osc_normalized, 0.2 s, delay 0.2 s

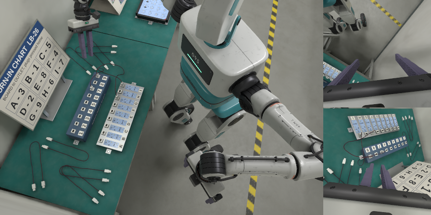R 477 -374 176, 28 43 -86, 89 21 40, 25. L 363 376 259, 0 0 -100, 0 100 0, 128. Base. Camera 561 436 1183, -23 -36 -91, -87 50 2

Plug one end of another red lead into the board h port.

[-0.038, -0.167, -0.213, 0.190, 0.217, -0.104, 0.61, 0.000, 0.000, 0.000, 0.000, 0.000, 0.000, -1.00, 0.000, 0.000, 0.000]
